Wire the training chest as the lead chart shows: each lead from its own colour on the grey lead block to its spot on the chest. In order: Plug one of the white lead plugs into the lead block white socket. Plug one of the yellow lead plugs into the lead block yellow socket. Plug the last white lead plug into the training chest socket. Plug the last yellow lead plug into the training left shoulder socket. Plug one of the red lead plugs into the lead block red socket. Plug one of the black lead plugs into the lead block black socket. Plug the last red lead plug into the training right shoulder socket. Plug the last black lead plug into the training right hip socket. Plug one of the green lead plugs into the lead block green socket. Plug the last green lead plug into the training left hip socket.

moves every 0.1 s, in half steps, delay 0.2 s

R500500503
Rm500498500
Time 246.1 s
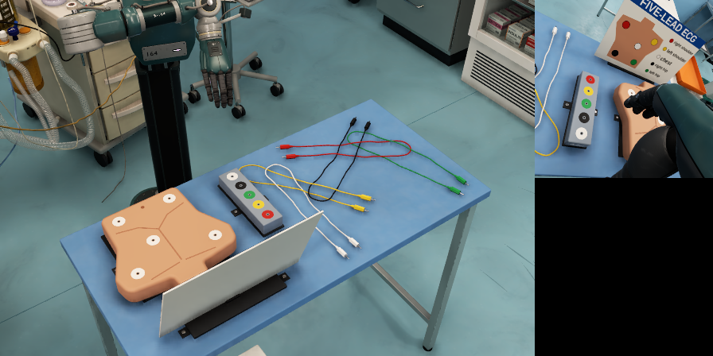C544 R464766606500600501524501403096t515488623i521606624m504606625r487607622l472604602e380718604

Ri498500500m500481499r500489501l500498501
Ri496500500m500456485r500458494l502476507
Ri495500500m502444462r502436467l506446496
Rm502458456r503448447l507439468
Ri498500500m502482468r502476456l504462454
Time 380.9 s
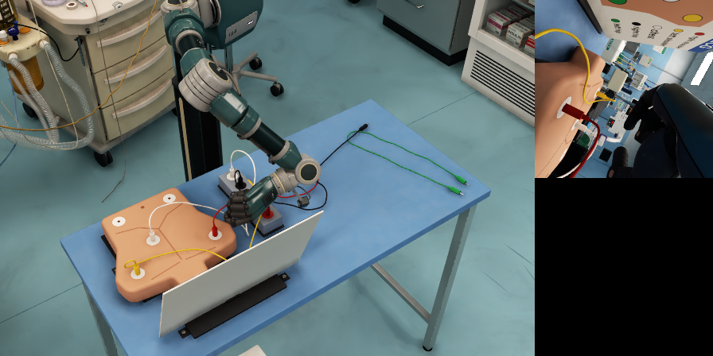C544 R466800533406530519482505402011t517528606i518565607m507543574r490541564l478539559e457730565

R567456582503454470500r500499501
R566468586505456469500
R568474590508458469500
R571480592511458468500
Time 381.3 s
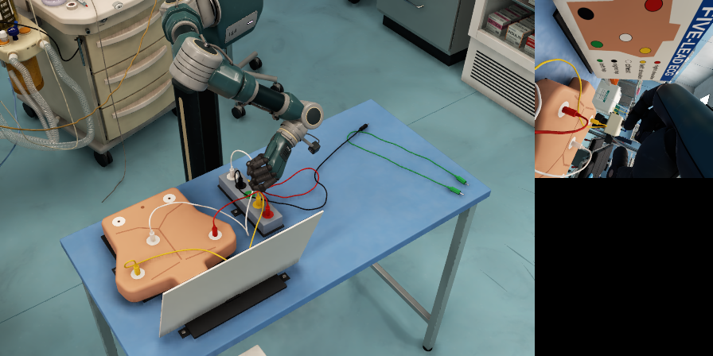C544 R481790547413549488516505401011t517528606i518565607m507543574r490541565l478539559e453716565

R573486593514460468500
R572492595518462469500
R572498595520464470500
R570502594521468471500
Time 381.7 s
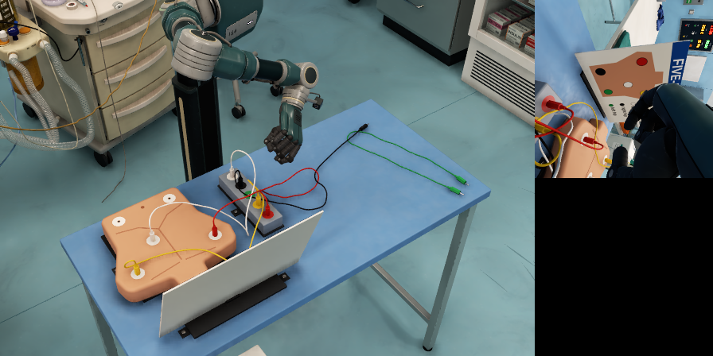C544 R496787565433568470546505411011t517528606i518565607m507543574r490540566l478539559e454711567

R570506594523472472500
R570510594524476471500
R571512592525480473500
R568516593526482475500
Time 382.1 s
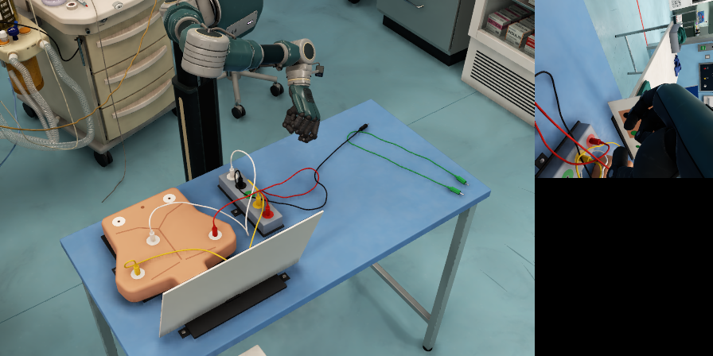C544 R512788583456584469565506425011t517528606i518565607m507543574r490540566l478539559e458711568

R569520591528484476500
R568524590528488476500
R566528589527492477500
R566532589527494477500
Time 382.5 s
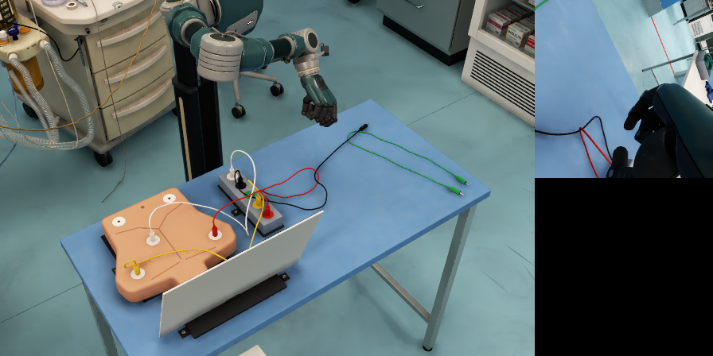C544 R528792602476595481575506435011t517528606i518565607m507543574r490540566l478539559e466715570

R565536590528496479500
R565538588528500479500
R563542586525504479500e549554524
R561550585525506479500e550560530
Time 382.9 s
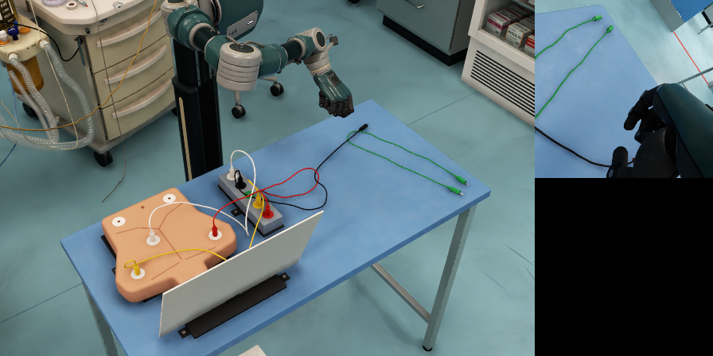C544 R542799621491600499578506438011t517528606i518565607m507543574r490540566l478539559e477724573

R560556584525508479500
R556564579524510481500
R555568573521512481500
R547584564517512483500
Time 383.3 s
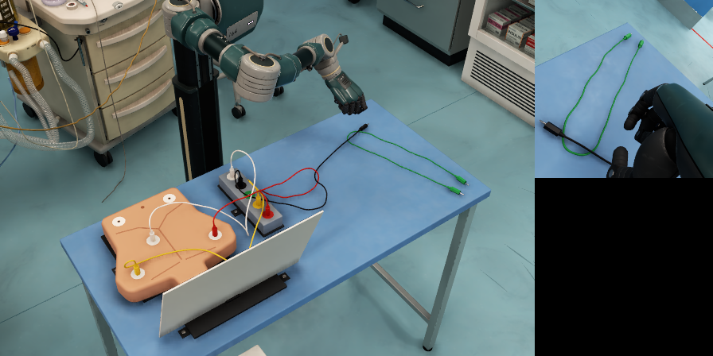C544 R556810638506598517576506436011t517528606i518565607m507543574r490540566l478539559e487736579

R538590556516512485500
R524582535510508490500
R511562516505506494500
R502534504
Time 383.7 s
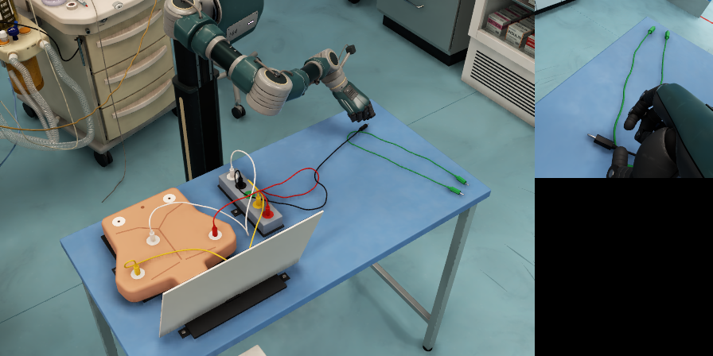C544 R565827651518594528572507431011t517528606i518565607m507543574r490540566l478539559e494753588

hold
hold
hold
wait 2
R500502500
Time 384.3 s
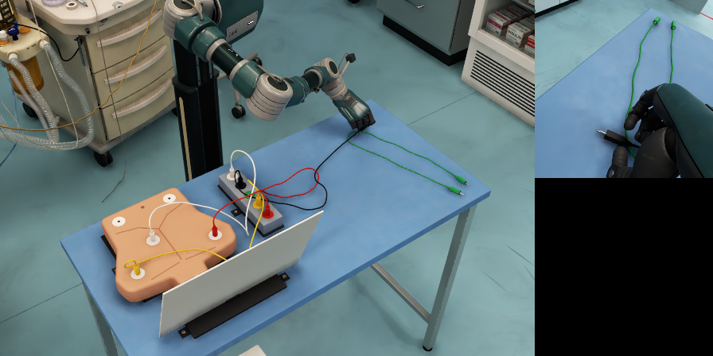C544 R566833652521594529571506429011t517528606i518565607m507543574r490540566l478539559e494760591

hold
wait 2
R509508504
R520516507497502500500
R521520508
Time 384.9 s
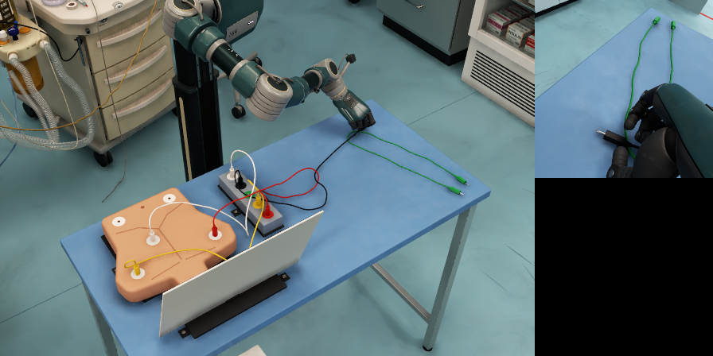C544 R566833652521594529571506429011t517528606i518565607m507543574r490540566l478539559e494760591

R515520506
R508524503
R502526501
R499524502
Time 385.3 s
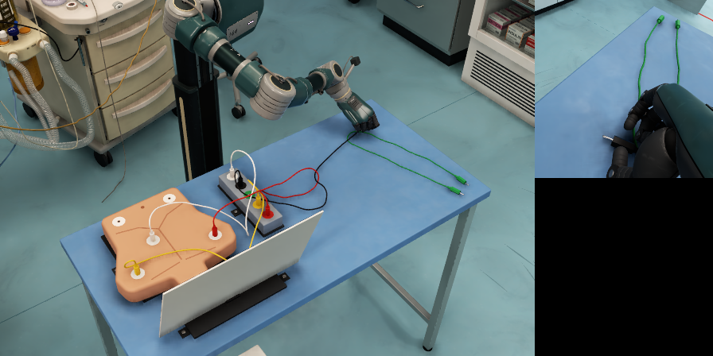C544 R570837653520594528570506429011t517528606i518565607m507543574r490540566l478539559e497762594

R499518502
R499510502
hold
Ri499501501m499500501
